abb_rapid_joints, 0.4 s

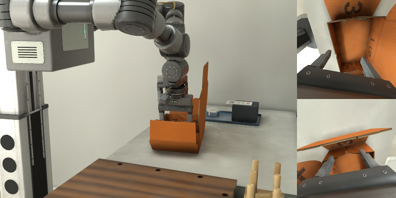R joints 91 11 -113 91 -61 1 81, 518 -67 82, 1 10 -99, -100 1 -1, 80. L joints 95 20 -111 109 -58 -4 68, 479 89 125, 5 -21 -98, 94 -32 12, 92. Torso joints 778. Base. Camera 679 -1144 410, -23 95 -20, 97 23 0
T_ROB_R: MoveAbsJ [90.9,10.5,-113.5,90.6,-60.8,1.4,80.7], vmax, fine, tool0;
T_ROB_R: g_MoveTo 80.1;
T_ROB_L: MoveAbsJ [94.9,20.4,-111.0,109.2,-58.2,-4.2,67.8], vmax, fine, tool0;
T_ROB_L: g_MoveTo 92.1;
Set_torso [777.6];
Set_base [0.0,0.0,0.0];

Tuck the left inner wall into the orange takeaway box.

T_ROB_R: MoveAbsJ [90.3,10.2,-113.9,89.6,-60.5,1.7,80.1], vmax, fine, tool0;
T_ROB_R: g_MoveTo 80.3;
T_ROB_L: MoveAbsJ [99.2,25.8,-113.8,116.0,-60.7,-9.6,53.7], vmax, fine, tool0;
